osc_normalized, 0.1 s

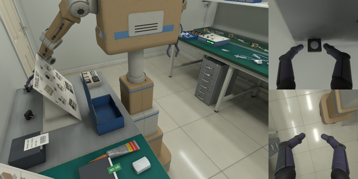R 295 -522 892, -33 12 -94, 25 97 4, 46, tips 0 -31 146, 0 31 146. L 322 669 880, -21 74 -64, -96 -27 0, 58, tips 0 38 146, 0 -37 147. Base. Camera -838 402 1480, 75 -35 -56, -43 -90 -1

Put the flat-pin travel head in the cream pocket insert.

[0.000, 0.000, 0.000, 0.000, 0.000, 0.000, 0.28, 0.000, 0.000, 0.000, 0.000, 0.000, 0.000, 0.000, -0.002, 0.000, 0.000, 0.000, 0.000, 0.07, 0.000, 0.000, 0.000, 0.000, 0.000, 0.000, 0.000, 0.000, 0.000]
